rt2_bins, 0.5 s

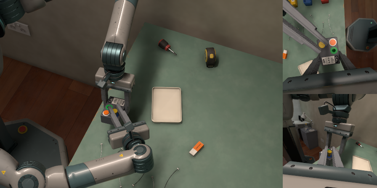R 507 215 176, -77 55 -33, 61 79 -8, 18. L 483 259 108, 10 -16 -98, -97 -25 -6, 70. Camera 1029 -449 1573, -29 46 -84, 85 53 0

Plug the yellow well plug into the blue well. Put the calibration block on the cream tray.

0 129 126 118 139 139 128 255 128 128 128 128 128 128 136
